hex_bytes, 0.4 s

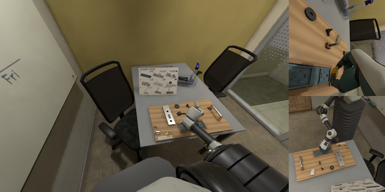R 416 695 422, 44 89 -16, 36 0 93, 11, tips 16 29 124, 15 65 125, 7 45 63, -10 43 56, -22 42 51. Base. Head -23 46. Camera 803, 0 72 70, 100 0 0

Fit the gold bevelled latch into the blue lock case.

90284D73F82EB9688CFFF800800800800800800800800800800800800800800800800800800800800
